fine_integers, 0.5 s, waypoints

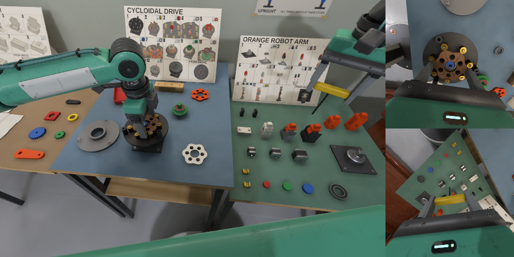R 408 -376 237, 1 1 -100, 67 74 1, 71. L 500 81 94, 0 0 -100, 97 -24 0, 81. Base. Camera 131 -12 492, 63 -9 -77, -14 -99 0
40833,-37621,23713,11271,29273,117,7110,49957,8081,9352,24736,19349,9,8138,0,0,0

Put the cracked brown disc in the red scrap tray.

40836,-37614,23724,11271,29273,114,6111,49893,8106,12101,24735,19344,11,7145,1,3,4
